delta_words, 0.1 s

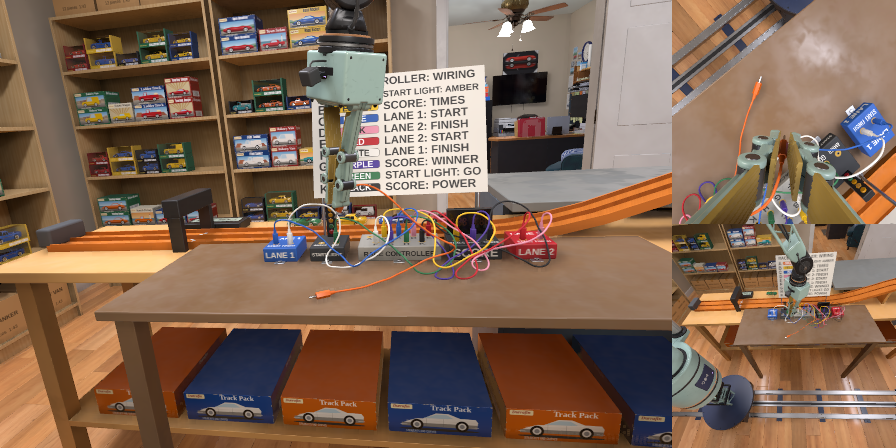R -6 127 720, -12 98 14, -54 -18 82, 11. Base. Camera 303, -2 25 97, 100 7 0

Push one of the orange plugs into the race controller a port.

R right 13 up 5 away 34 tipaway 5 ccw 5 tipright 10 close 11 B500500500
